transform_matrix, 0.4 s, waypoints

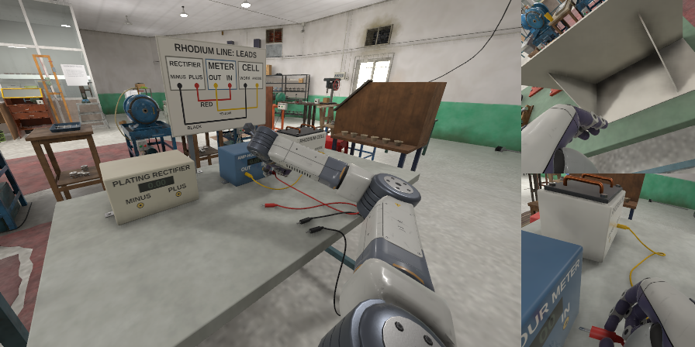R 466 -676 31, 41 -22 -88, -34 -94 7, 1, tips 17 34 106, 19 56 108, 7 45 65, -10 42 58, -22 41 52. L 378 393 177, 0 0 -100, -100 0 0, 96, tips 15 12 123, 21 -106 124, 4 -106 125, -13 -107 122, -28 -104 102. Head -55 23. Camera 102 -76 335, 52 -76 -39, -82 -57 0
right matrix: 0.843 -0.345 0.413 0.466 -0.274 -0.936 -0.222 -0.676 0.463 0.074 -0.883 0.031; gripper: 0.001; thumb: 0.017 0.034 0.106; index: 0.019 0.056 0.108; middle: 0.007 0.045 0.065; ring: -0.010 0.042 0.058; little: -0.022 0.041 0.052
left matrix: 0.000 -1.000 0.001 0.378 -1.000 0.000 0.000 0.393 0.000 -0.001 -1.000 0.177; gripper: 0.096; thumb: 0.015 0.012 0.123; index: 0.021 -0.106 0.124; middle: 0.004 -0.106 0.125; ring: -0.013 -0.107 0.122; little: -0.028 -0.104 0.102
head: -0.964 0.405

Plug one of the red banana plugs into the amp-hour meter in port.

right matrix: 0.835 -0.361 0.415 0.483 -0.290 -0.930 -0.226 -0.681 0.467 0.068 -0.882 0.031; gripper: 0.000; thumb: 0.018 0.038 0.104; index: 0.020 0.051 0.106; middle: 0.007 0.045 0.063; little: -0.021 0.041 0.051
left matrix: 0.000 -1.000 0.000 0.378 -1.000 0.000 0.000 0.393 0.000 0.000 -1.000 0.177
